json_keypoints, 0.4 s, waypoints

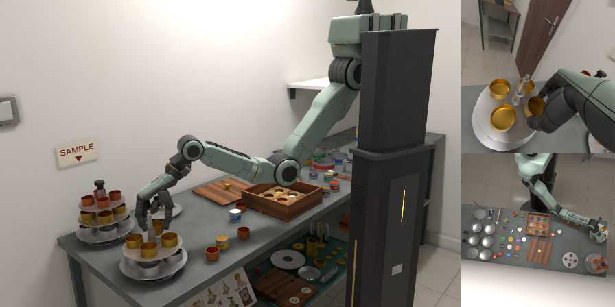R 123 719 119, -16 6 -99, 38 92 0, 27, tips 19 23 148, 19 86 150, 8 54 76, -14 51 67. Camera -949 967 657, 86 -42 -28, -44 -89 -4
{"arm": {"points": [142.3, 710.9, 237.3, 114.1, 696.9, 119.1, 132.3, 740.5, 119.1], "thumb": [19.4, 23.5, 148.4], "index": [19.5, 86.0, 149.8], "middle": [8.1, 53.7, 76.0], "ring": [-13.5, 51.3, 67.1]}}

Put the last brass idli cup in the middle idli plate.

{"arm": {"points": [142.5, 710.8, 225.3, 116.9, 703.9, 107.1, 129.4, 733.5, 107.1], "thumb": [20.2, 33.8, 146.7], "index": [20.6, 76.6, 148.4], "middle": [8.1, 53.7, 75.9], "ring": [-13.5, 50.9, 67.3]}}
